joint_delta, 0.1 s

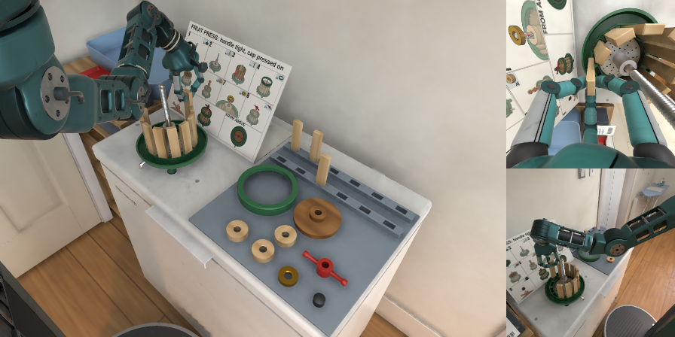R joints -52 49 61 -38 -93 -118, 479 400 168, 1 -2 -100, -95 30 -1, 9, tips 0 -13 151, 13 7 151, -9 5 151. Torso joints 759. Base. Camera 88 -459 789, 42 57 -71, 81 -59 1

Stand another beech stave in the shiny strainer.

R499497505501497499491t500506497i492496496m507496496 B500500500
